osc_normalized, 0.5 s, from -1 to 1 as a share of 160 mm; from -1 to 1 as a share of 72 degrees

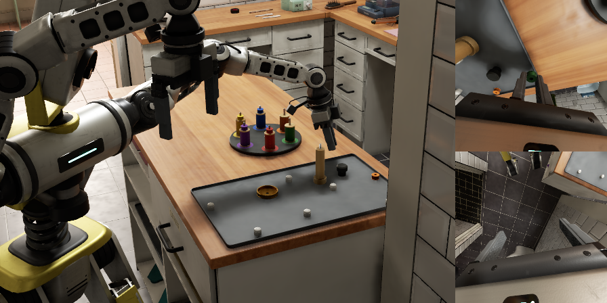R 404 5 432, 0 0 -100, 0 100 0, 110. L 276 745 56, 24 10 -97, -37 93 0, 19. Base. Camera 1071 -747 848, -56 71 -43, 80 60 -5

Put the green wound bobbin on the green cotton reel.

[0.000, 0.000, 0.000, 0.000, 0.000, 0.000, -1.00, -0.648, 0.148, 0.242, 0.000, 0.000, 0.000, 0.76, 0.000, 0.000, 0.000]
